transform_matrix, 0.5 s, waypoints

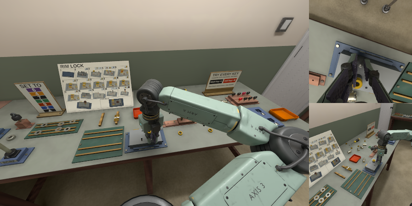R 536 -49 54, 0 0 -100, -32 95 0, 14. Base. Camera 241 -14 490, 78 -13 -61, -16 -99 0
matrix: -0.947 -0.320 0.001 0.536 -0.320 0.947 -0.001 -0.049 0.000 -0.001 -1.000 0.054; gripper: 0.014
base: 0.000 0.000 0.000

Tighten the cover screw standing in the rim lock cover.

matrix: -0.045 -0.999 0.000 0.542 -0.999 0.045 0.002 -0.054 -0.002 0.000 -1.000 0.054
